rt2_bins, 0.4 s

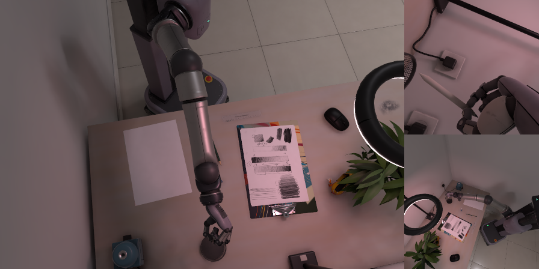R 586 -640 969, 12 -88 -45, 98 4 19, 0, tips 15 29 90, 16 46 92, 5 37 56, -9 35 50. Camera 555 -655 1851, -19 28 -94, 82 57 1

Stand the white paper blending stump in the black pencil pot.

0 137 119 121 119 151 132 255 128 128 128 128 128 128 128 128 128 128 128 128
